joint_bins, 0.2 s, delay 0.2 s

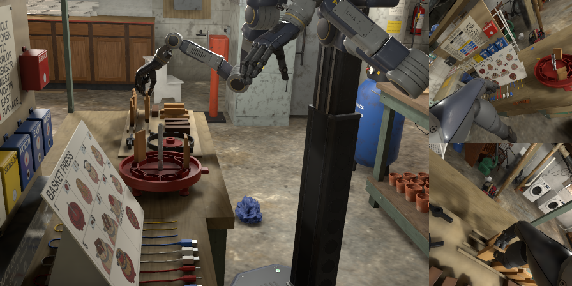R joints 87 32 -49 94 33 -78 -12, 414 -518 156, -1 0 -100, 94 -34 -1, 5, tips 15 36 124, 24 56 126, 7 57 125, -10 40 59, -21 40 54. L joints 84 79 -53 128 80 -97 35, 371 298 384, 0 0 -100, -100 0 0, 96, tips 15 12 123, 21 -106 124, 4 -106 125, -13 -107 122, -28 -104 102. Torso joints 729. Base. Camera 991 1280 621, -42 -84 -34, -90 43 4

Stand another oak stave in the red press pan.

105 134 125 139 118 112 158 0 128 128 128 128 128 128 128 128 128 128 129 127 128 129 127 128 128 128 128 128 128 128 255 128 128 128 128 128 128 128 128 128 128 128 128 128 128 128 128 128 128 128
